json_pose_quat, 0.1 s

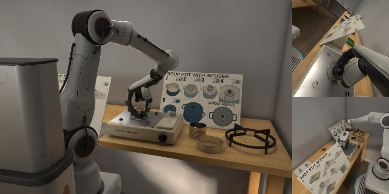R 501 -96 100, 1 1 -100, 24 97 1, 45, tips 21 31 177, 34 97 178, 8 98 178, -14 57 87, -30 57 78. Base. Camera -534 -368 451, 94 22 -25, 22 -97 0
{"arm": {"position": [0.501, -0.096, 0.100], "rotation": [0.002, 0.122, 0.993, 0.004], "gripper": 0.045, "thumb": [0.021, 0.031, 0.177], "index": [0.034, 0.097, 0.178], "middle": [0.008, 0.098, 0.178], "ring": [-0.014, 0.057, 0.087], "little": [-0.030, 0.057, 0.078]}, "base": [0.000, 0.000, 0.000]}

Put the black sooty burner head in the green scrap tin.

{"arm": {"position": [0.502, -0.096, 0.107], "gripper": 0.030, "thumb": [0.022, 0.048, 0.173], "index": [0.033, 0.087, 0.176], "middle": [0.008, 0.090, 0.176], "ring": [-0.014, 0.058, 0.084], "little": [-0.029, 0.058, 0.076]}}
